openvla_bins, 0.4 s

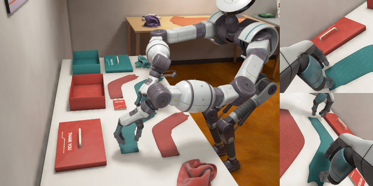R 40 75 1424, -3 88 48, -72 31 -62, 45, tips 21 25 153, 29 91 155, 6 91 154. L -46 203 1163, -3 88 47, 98 -7 18, 41, tips 22 -27 153, 30 -89 155, 6 -89 155. Base. Camera 789, 2 -88 -47

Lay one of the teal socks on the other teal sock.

128 134 130 128 128 128 98 128 128 128 128 128 128 128 128 128 128 134 131 128 128 128 89 128 128 128 128 128 128 128 128 128 128 128 128
